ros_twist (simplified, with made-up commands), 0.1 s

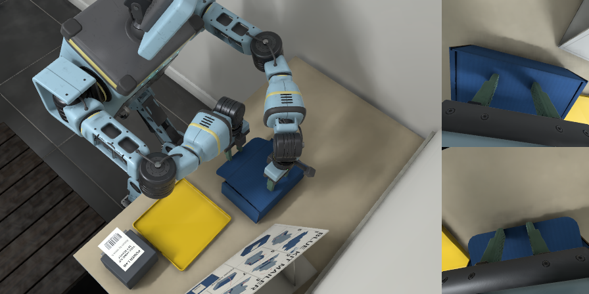R 443 22 62, 16 -1 -99, 13 99 1, 40. L 618 11 89, 2 0 -100, -12 -99 0, 60. Base. Camera 822 -627 1330, -29 43 -86, 80 60 3

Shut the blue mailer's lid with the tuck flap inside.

right_twist: {linear: {x: 0.008, y: -0.001, z: -0.106}, angular: {x: 0.00, y: -0.17, z: 0.00}}
right_gripper: {position: 0.040}
left_twist: {linear: {x: 0.000, y: 0.000, z: -0.005}, angular: {x: 0.00, y: 0.00, z: 0.00}}
left_gripper: {position: 0.060}
cmd_vel: {linear: {x: 0.000, y: 0.000}, angular: {z: 0.00}}
